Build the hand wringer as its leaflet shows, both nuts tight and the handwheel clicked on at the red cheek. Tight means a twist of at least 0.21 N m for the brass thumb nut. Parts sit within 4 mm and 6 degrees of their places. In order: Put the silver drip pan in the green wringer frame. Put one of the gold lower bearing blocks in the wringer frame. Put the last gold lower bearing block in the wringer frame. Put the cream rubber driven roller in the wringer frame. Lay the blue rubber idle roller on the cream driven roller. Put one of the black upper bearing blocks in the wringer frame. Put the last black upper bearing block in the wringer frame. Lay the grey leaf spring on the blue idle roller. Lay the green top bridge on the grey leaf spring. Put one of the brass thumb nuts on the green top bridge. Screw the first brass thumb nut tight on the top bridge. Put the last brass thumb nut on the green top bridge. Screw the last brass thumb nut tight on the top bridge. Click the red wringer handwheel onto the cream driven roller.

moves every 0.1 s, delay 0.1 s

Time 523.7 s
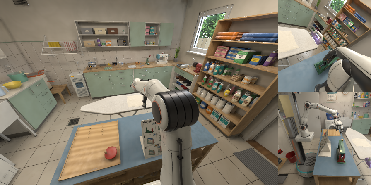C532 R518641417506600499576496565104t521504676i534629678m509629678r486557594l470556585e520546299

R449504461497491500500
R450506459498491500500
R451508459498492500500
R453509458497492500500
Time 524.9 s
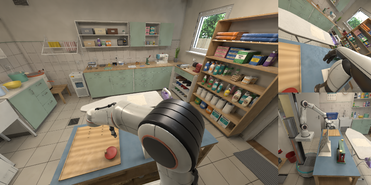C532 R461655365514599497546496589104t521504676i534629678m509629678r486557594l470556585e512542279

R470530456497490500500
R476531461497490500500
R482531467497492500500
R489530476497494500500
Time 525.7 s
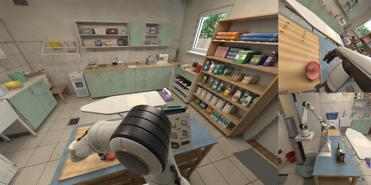C532 R444680338518598496527499596104t521504676i534629678m509629678r486557594l470556585e499545278

hold
hold
hold
hold
hold
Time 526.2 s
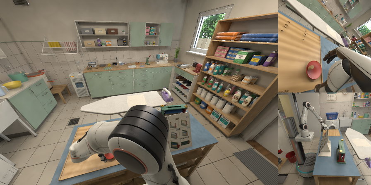C532 R444681338517598496527499596104t521504676i534629678m509629678r486557594l470556585e498546279

R502499501
hold
hold
hold
R498506504
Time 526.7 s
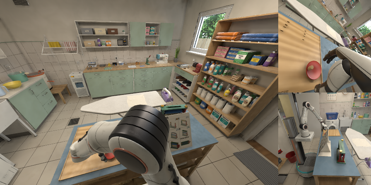C532 R444681338517598496527499596104t521504676i534629678m509629678r486557594l470556585e498546279

R495512509
R494519510
R495522507
R498522504
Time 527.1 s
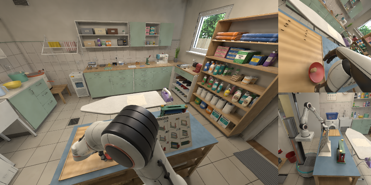C532 R442687342517598495527500596104t521504676i534629678m509629678r486557594l470556585e493548281

R500520502
R501516500500500501500
R501512500
R501506500
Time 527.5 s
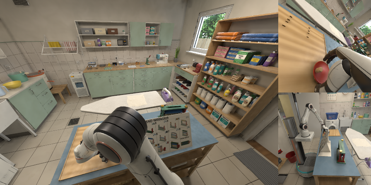C532 R441696342517598495527500596104t521504676i534629678m509629678r486557594l470556585e487552285

hold
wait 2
Rt500506500i500497500m500497500
Rt500508500i500495500m500495500
Rt500508500i500495500m500495500
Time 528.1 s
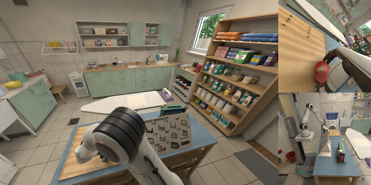C532 R441697343517598495527500596099t521507676i534628678m509628678r486557594l470556585e486553285

Rt500506500i500494500m500495500
Rt500500501i500495500m500495500
Rt500501500i500499500m501500500
Rt500509500i499498500m500498500r500500498l500500499
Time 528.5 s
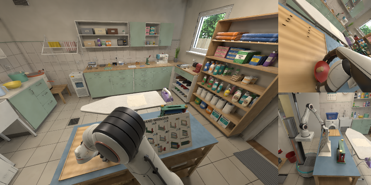C532 R441697343517598495527500596091t521510677i534622678m509623678r486557594l470556585e486553285

Rt501517499i499495500m500495499r500500496l501500496
R501498499t501520499i499491500m500492499r500500496
R502489500r500500496l501501496
R502478502t501519499i499490500m500490499r500500496l501501496
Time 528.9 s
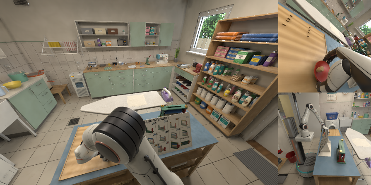C532 R441696342517598495527500596088t521513676i534623678m509623678r486557590l470556581e486553285

R505468505500500502500r500500496
R508462509500500504500r500501496l500501497
R514456516501499506500r499501496l500501497
R519453523501498507500
